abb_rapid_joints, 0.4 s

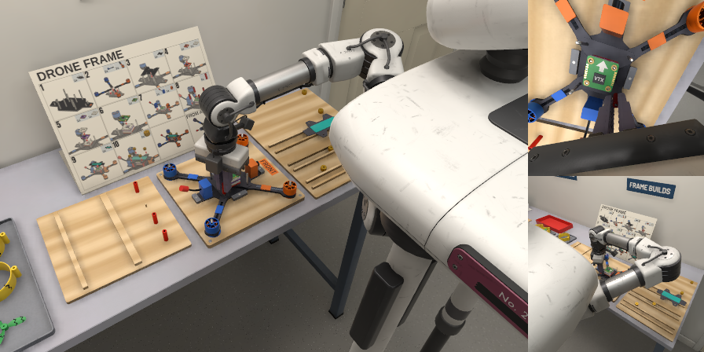R joints 42 105 -89 126 -78 82 144, 596 145 57, 0 -1 -100, -86 -50 0, 8. Torso joints 601. Base. Camera -48 486 800, 58 -41 -70, -56 -83 2
MoveAbsJ [41.8,104.6,-89.2,126.4,-77.7,82.3,143.6], vmax, fine, tool0;
g_MoveTo 8.5;
Set_torso [601.0];
Set_base [0.0,0.0,0.0];

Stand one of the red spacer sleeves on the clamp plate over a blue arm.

MoveAbsJ [41.6,104.1,-90.3,126.6,-78.7,81.7,143.9], vmax, fine, tool0;
g_MoveTo 0.0;
